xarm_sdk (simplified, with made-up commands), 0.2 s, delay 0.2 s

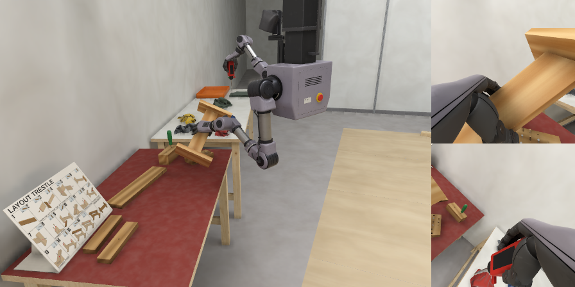R 718 -116 549, 14 -5 -99, 68 74 6, 31, tips -6 21 121, 22 63 124, 5 71 125, -14 79 122, -32 66 109. L 479 293 241, 65 -21 -73, -67 -62 -41, 70, tips 16 -5 124, 25 -91 126, 5 -88 125, -15 -91 121, -38 -95 107. Base. Camera -1022 1202 801, 78 -52 -34, -57 -82 -6
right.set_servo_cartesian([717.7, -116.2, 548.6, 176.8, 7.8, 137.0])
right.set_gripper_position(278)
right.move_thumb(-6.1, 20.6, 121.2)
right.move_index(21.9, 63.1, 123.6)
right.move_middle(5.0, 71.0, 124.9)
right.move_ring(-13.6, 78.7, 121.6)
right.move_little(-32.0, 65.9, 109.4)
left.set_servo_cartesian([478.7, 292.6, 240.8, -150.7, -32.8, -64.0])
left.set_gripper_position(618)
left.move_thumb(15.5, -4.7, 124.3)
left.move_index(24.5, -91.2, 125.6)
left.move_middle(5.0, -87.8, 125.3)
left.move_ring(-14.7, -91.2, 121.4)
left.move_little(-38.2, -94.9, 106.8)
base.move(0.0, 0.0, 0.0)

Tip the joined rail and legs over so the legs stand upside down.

right.set_servo_cartesian([718.3, -116.0, 550.0, 176.8, 7.9, 137.0])
right.set_gripper_position(148)
right.move_thumb(10.9, 66.9, 104.1)
right.move_index(20.0, 40.4, 113.6)
right.move_middle(5.0, 53.2, 118.0)
right.move_ring(-11.7, 71.2, 120.7)
right.move_little(-31.0, 65.8, 109.4)
left.set_servo_cartesian([474.9, 308.4, 237.7, -148.8, -30.1, -61.9])
left.set_gripper_position(487)
left.move_thumb(19.3, -55.5, 112.4)
left.move_index(23.6, -65.5, 124.6)
left.move_middle(5.0, -77.3, 124.4)
left.move_ring(-14.8, -82.8, 121.3)
left.move_little(-39.1, -92.6, 107.9)
base.move(0.0, 0.1, 0.0)
